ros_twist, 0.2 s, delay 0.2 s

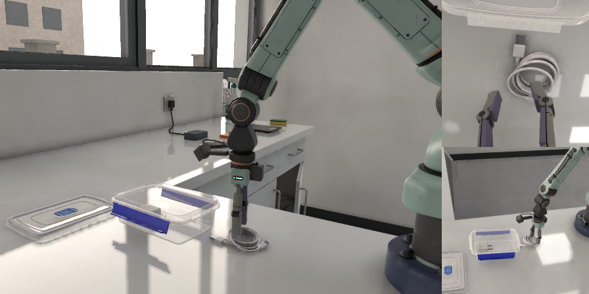R 314 115 56, 0 0 -100, 37 -93 0, 37. Camera -31 643 326, 58 -78 -21, -80 -60 3

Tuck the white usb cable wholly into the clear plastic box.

twist: {linear: {x: 0.000, y: 0.000, z: -0.035}, angular: {x: 0.00, y: 0.00, z: 0.00}}
gripper: {position: 0.037}
